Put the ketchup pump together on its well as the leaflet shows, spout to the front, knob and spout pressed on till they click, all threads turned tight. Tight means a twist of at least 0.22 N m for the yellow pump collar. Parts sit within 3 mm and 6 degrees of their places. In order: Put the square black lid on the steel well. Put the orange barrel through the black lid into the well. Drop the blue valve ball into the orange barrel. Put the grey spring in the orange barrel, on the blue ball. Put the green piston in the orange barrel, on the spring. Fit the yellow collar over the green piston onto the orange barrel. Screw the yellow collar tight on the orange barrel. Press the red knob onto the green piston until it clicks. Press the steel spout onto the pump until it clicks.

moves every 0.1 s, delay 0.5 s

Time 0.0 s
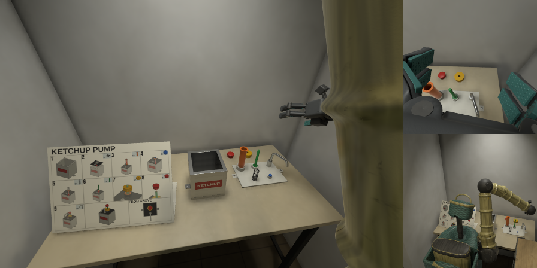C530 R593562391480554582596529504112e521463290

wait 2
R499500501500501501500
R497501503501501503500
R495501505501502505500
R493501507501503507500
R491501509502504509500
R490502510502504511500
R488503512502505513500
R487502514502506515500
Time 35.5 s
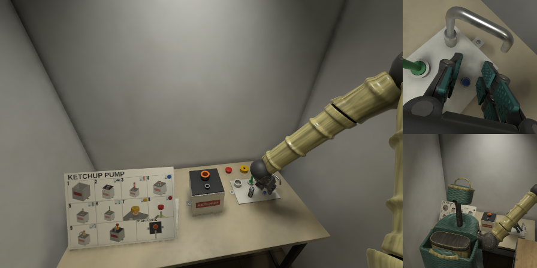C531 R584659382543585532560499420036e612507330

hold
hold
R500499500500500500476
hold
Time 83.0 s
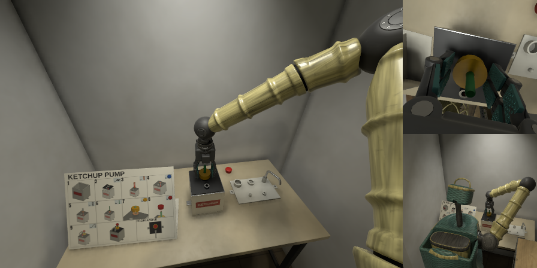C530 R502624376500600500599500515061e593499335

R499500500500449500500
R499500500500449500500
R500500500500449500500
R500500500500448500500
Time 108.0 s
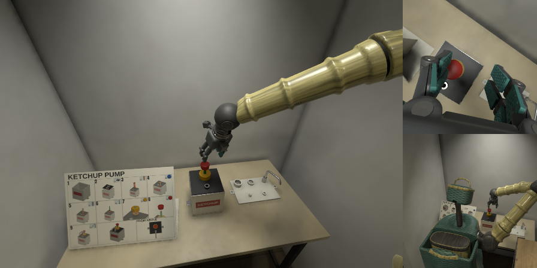C530 R512600380484592536591500542068e615490311

R549522513498507498500
R548523513498507499500
R547523514498507499500
R547523513498506499500
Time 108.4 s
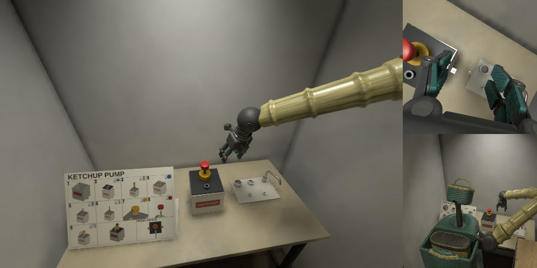C530 R534607385487593534594501535068e631499306

R547523513498506499500
R546523512498505499500
R543522512499505498500
R534518510499504499500
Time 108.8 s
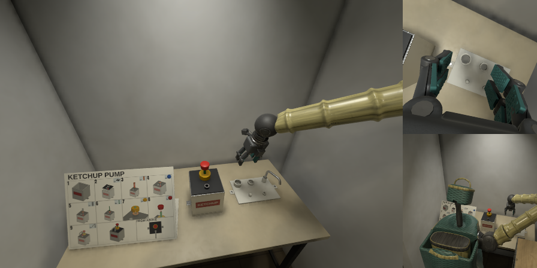C530 R555617391491594532597501525068e641508302

R524513507499502499500
R515508504500501499500
R508504502
R504501501
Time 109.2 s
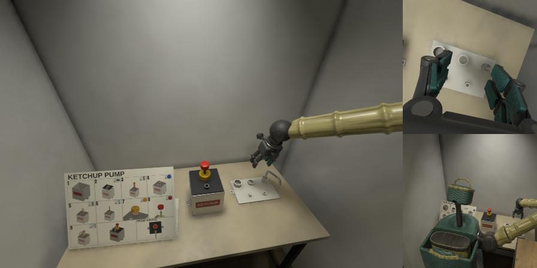C530 R576628396494596529599501516068e650518299

R501500501500501500500
R500500500
hold
hold
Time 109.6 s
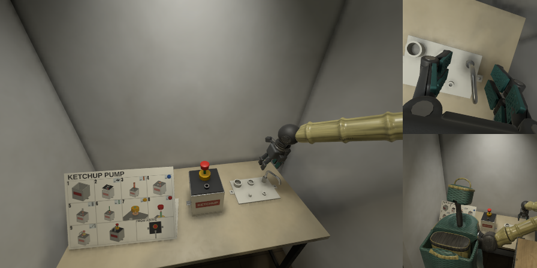C530 R588634399496596528599501513068e653523298

hold
R499515500
R499530500500500499500
R500534500
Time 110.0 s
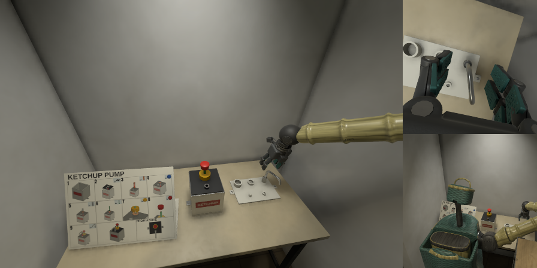C530 R590635400496596528599501512068e654523297

R500529500
R500520499501499500500
R499513500
R499507500
R499504500
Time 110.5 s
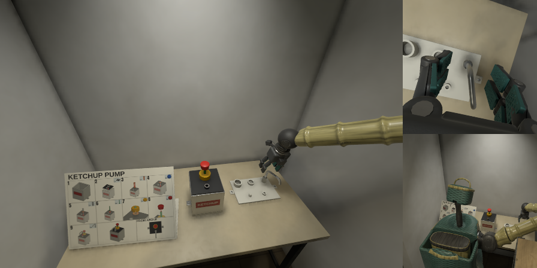C530 R590642400497596528599500512068e653525301

hold
hold
hold
R500499500500500500460
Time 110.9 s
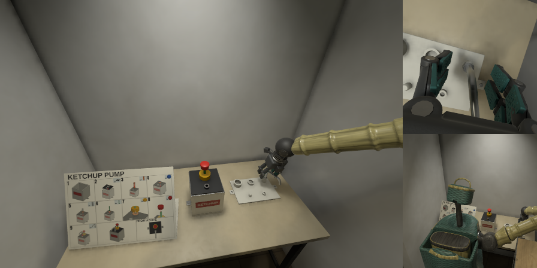C530 R590652400497596528599500512068e652528305

R500499500500500500460
R499499499500500500460
R499500499500500500460
hold
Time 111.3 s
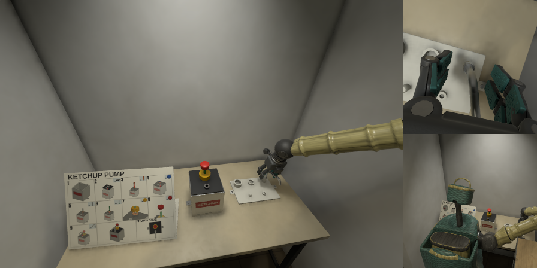C530 R590653400497596528599500512068e651528306

hold
hold
hold
R500491500
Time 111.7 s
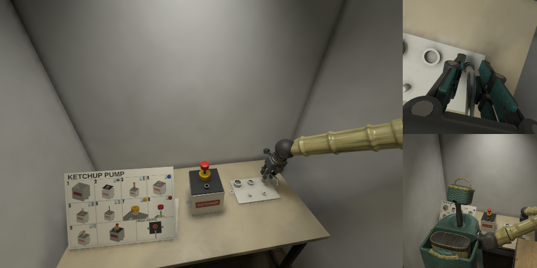C530 R590653400497596528599500512019e652528306

R500476500
R498466499
R495465498
R486467494
R473466488499500499500
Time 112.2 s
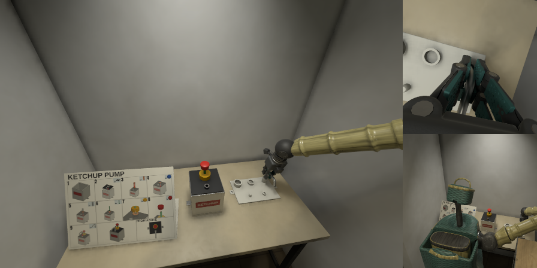C530 R590653400497596528599500512010e652528306

R463467483498500499500
R457469481
R455471479498500500500
R455473479
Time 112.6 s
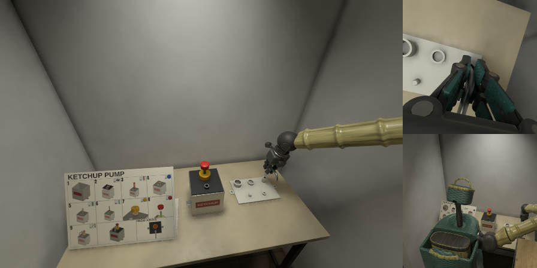C530 R589640400496596528599500512010e653524300

R454476479498499500500
R453477479
R452477478498500501500
R452478478498500501500
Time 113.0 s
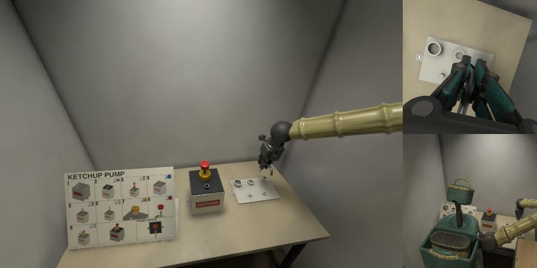C530 R575626393498596527599499512010e647514299

R452480478498499500500
R451482478498499500500
R450485478498500501500
R450487478498500501500
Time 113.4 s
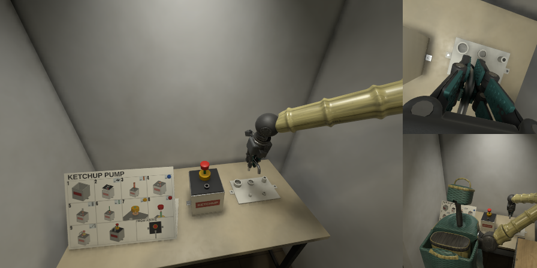C530 R555615384498597525599499513010e637502301

R451492477
R451498477498499500500
R458506481
R470514488499500501500
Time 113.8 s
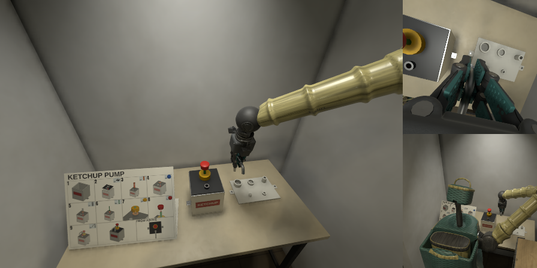C530 R534607375498597523599498513010e623491304

R484516493
R494513497
R498507499
R499504500
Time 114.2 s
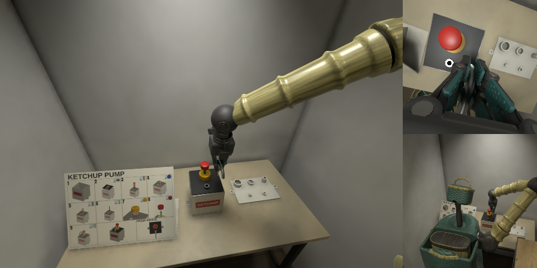C530 R513603365499598521599498514010e605483309

hold
hold
hold
R500504500499499500500
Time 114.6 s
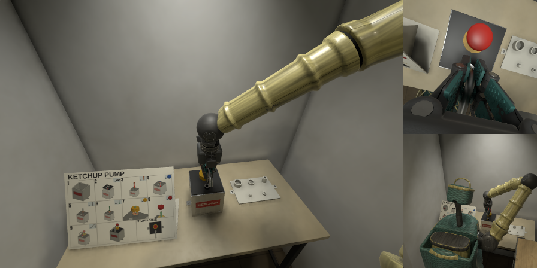C530 R504609361498598520599499514010e596481314

R500509500
R500511500
R500509500
R500506499
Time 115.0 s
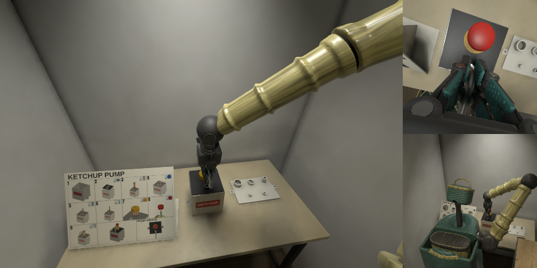C530 R504610361498598520599499514010e595482315

R500505499
hold
R499501500
hold
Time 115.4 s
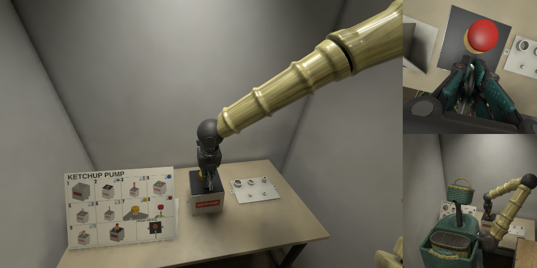C530 R504614361498598519599500515010e594483317

hold
R500504500
R500508500
R500510500
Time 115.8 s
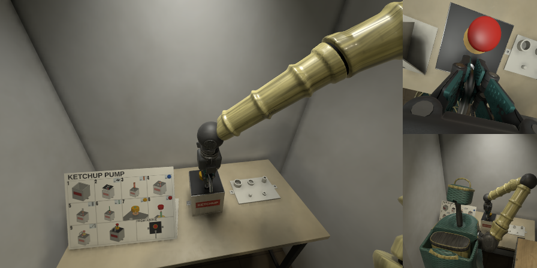C530 R504615361498598519599500515010e593483318

R500510499
R500509499
R499508500
R499507500
R500509500
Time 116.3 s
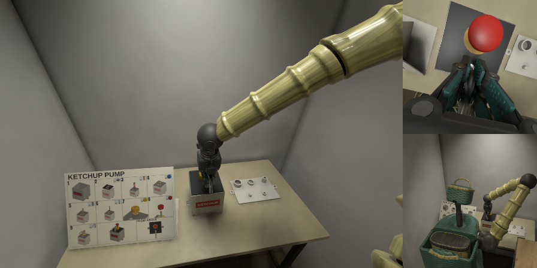C530 R504617361498598519599500515010e592484319

R499510501
R499511501
hold
hold
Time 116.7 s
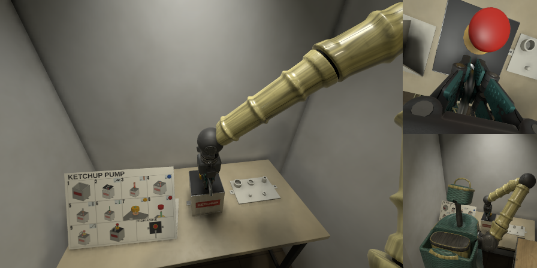C530 R504621361498598519599499515010e590484321

R499508501
R499504501
R499501501
R499500501
R499499501
hold
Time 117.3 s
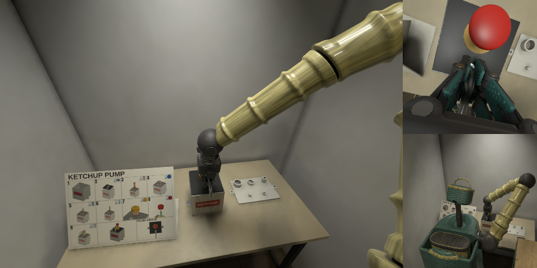C530 R504621361497598520599500515010e590484321

hold
R499500501500500500526
hold
hold
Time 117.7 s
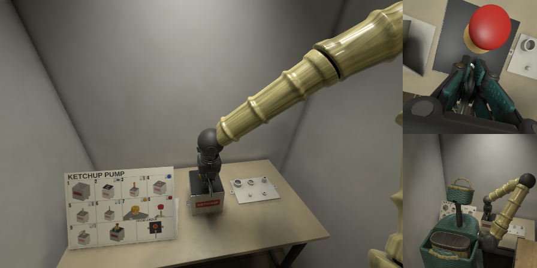C530 R504621361497598519599500514010e590484320

hold
R500497499
R501485494
R501470487
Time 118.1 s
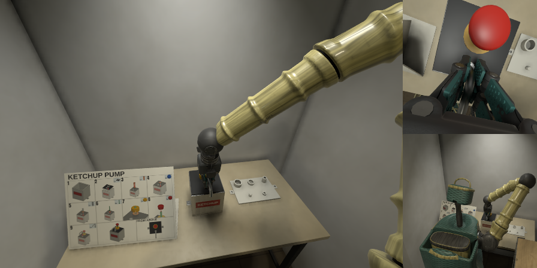C530 R504621361497598519599500514016e591484321

R502460481
R503458478
R503462479
R503468481
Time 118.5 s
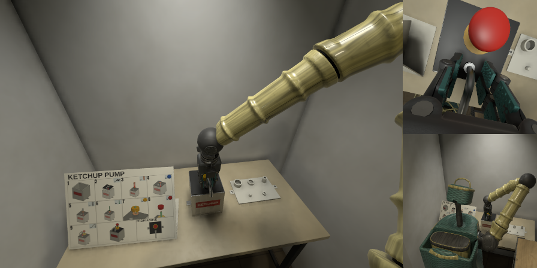C530 R504620361497598519599500514036e591484320

R502477486
R501485491
R500491495
R500495497
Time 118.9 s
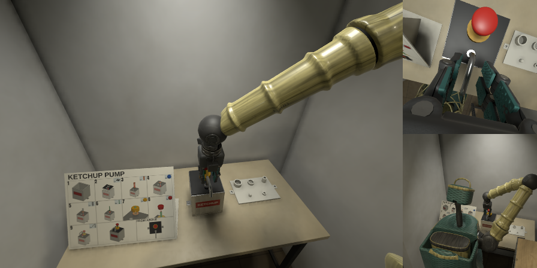C530 R505605354497598519599500515036e599479309

hold
hold
hold
hold
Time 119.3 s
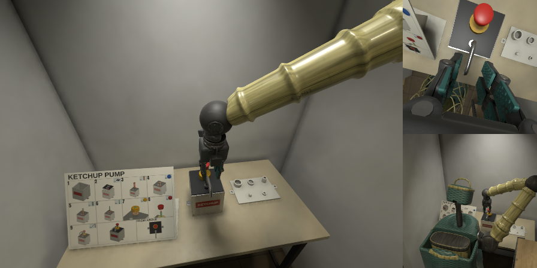C530 R506594347497598519599500515036e605477300

hold
hold
hold
hold
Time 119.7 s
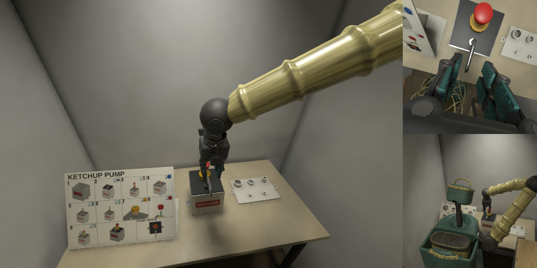C530 R506593347497598519599500515036e606477299

hold
hold
hold
hold
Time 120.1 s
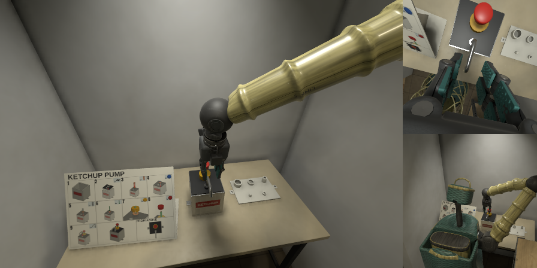C530 R506593347497598519599500515036e606477299

hold
hold
hold
hold
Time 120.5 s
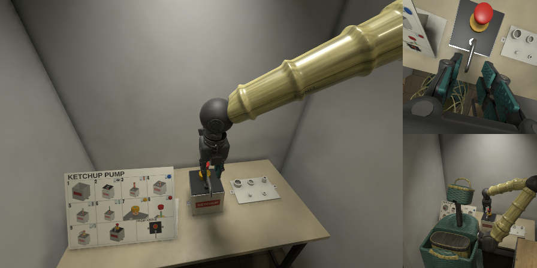C530 R506593347497598519599500515036e606477299

done
